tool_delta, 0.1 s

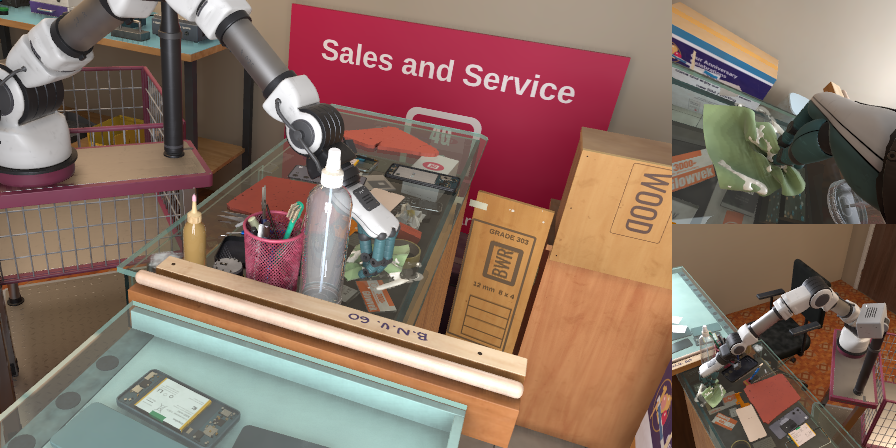R 109 524 837, 4 100 -3, 81 -5 -58, 0, tips 15 40 126, 22 52 126, 4 49 126, -13 47 121. Camera 1441, 5 48 88, 100 -10 0

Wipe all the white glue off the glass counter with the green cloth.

R500500501500500500500t502518494i499489496m500495497r500500500
